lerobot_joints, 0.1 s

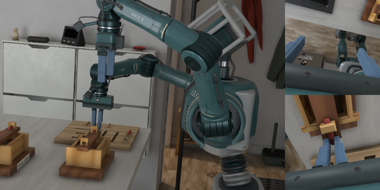R joints 104 25 -97 90 -77 88 -25, 482 -75 1037, 1 2 -100, 100 -1 1, 10. L joints -12 138 38 82 137 -109 22, 378 335 1313, 0 0 -100, 0 -100 0, 110. Torso joints 403. Base. Camera 124 1651 1545, 11 -97 -21, -99 -12 7
{"right_j1.pos": 104.0, "right_j2.pos": 24.7, "right_j3.pos": -97.1, "right_j4.pos": 89.8, "right_j5.pos": -77.2, "right_j6.pos": 87.8, "right_j7.pos": -25.4, "right_grip.pos": 9, "left_j1.pos": -11.9, "left_j2.pos": 137.8, "left_j3.pos": 37.6, "left_j4.pos": 82.3, "left_j5.pos": 136.7, "left_j6.pos": -109.3, "left_j7.pos": 22.4, "left_grip.pos": 100, "t1.pos": 403.1, "forward.pos": 0.0, "left.pos": 0.0, "turn_left.pos": 0.0}

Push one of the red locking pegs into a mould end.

{"right_j1.pos": 103.8, "right_j2.pos": 23.3, "right_j3.pos": -96.9, "right_j4.pos": 88.9, "right_j5.pos": -77.2, "right_j6.pos": 87.7, "right_j7.pos": -24.8, "right_grip.pos": 0, "left_j1.pos": -11.9, "left_j2.pos": 137.8, "left_j3.pos": 37.6, "left_j4.pos": 82.4, "left_j5.pos": 136.7, "left_j6.pos": -109.3, "left_j7.pos": 22.4, "left_grip.pos": 100, "t1.pos": 403.2, "forward.pos": -0.1, "left.pos": -0.2, "turn_left.pos": 0.0}
